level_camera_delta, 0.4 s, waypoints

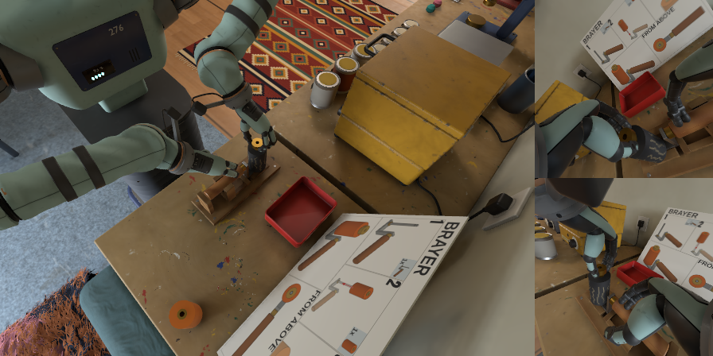R -85 545 338, 14 84 52, 92 9 -39, 40, tips 13 13 104, 18 65 105, 4 65 105. L -7 524 381, -2 100 -1, -88 -1 47, 19, tips 13 -24 104, 18 -55 105, 3 -57 105. Base. Camera 644, 3 88 48, 100 -4 0

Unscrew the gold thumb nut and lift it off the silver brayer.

R500500500500500500501t500500500i500500500m500500500 L501501502503400499485t502491498i499504499m500504499 B500500500
